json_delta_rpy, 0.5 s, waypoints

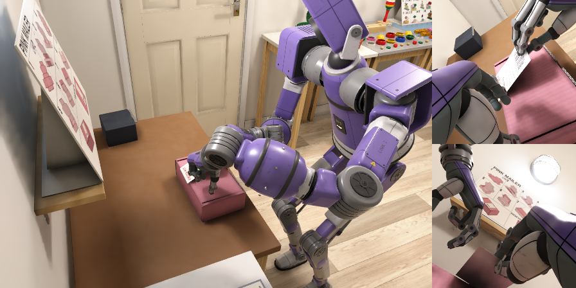R 496 -28 924, 89 1 -45, 45 1 89, 0, tips 15 41 124, 23 53 125, 6 51 125, -11 43 56. L 565 76 917, 0 0 -100, -11 99 0, 44, tips 15 -18 124, 24 -76 126, 6 -77 126, -10 -41 66. Base. Camera 830 690 1538, -35 -73 -59, -91 41 2

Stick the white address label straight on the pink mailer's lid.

{"right": {"position": {"x": -13.8, "y": -0.2, "z": -34.6}, "rotation": {"roll": 0.0, "pitch": 0.0, "yaw": 0.1}, "thumb": {"thumb_x": 0.1, "thumb_y": 8.3, "thumb_z": -2.9}, "index": {"index_x": -0.9, "index_y": -5.1, "index_z": -1.3}, "middle": {"middle_x": -0.6, "middle_y": -5.7, "middle_z": -3.3}, "ring": {"ring_x": 0.0, "ring_y": 0.1, "ring_z": 0.0}}, "left": {"position": {"x": -0.1, "y": 0.0, "z": -0.2}, "thumb": {"thumb_x": 0.1, "thumb_y": 0.2, "thumb_z": 0.0}, "index": {"index_x": 0.2, "index_y": -0.5, "index_z": -0.1}, "middle": {"middle_x": 0.0, "middle_y": -0.3, "middle_z": 0.0}, "ring": {"ring_x": 0.0, "ring_y": 0.6, "ring_z": 0.0}}}
